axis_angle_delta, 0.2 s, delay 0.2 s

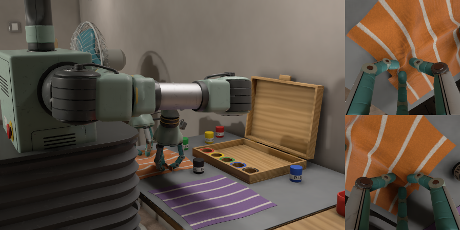R 399 81 15, 1 20 -98, -4 -98 -20, 25, tips 0 -24 146, 17 9 144, -17 9 144. L 403 248 13, -1 -21 -98, -4 -98 21, 21, tips 0 24 147, 14 -8 143, -14 -8 143. Base. Camera -166 -958 451, 48 85 -22, 87 -50 -1

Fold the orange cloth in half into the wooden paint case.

right position: 0.0 -0.2 -0.5; rotation: -0.27 0.96 0.06 0.2; gripper: 0.1; thumb: 0.0 1.3 -0.3; index: -1.2 -0.6 -0.5; middle: 1.2 -0.7 -0.5
left position: 0.1 0.4 -0.3; rotation: 0.12 0.85 0.52 0.2; gripper: 1.6; thumb: 0.0 -0.8 -0.3; index: -0.3 0.2 -0.1; middle: 0.3 0.3 -0.1
base: 0.0 0.0 0.0
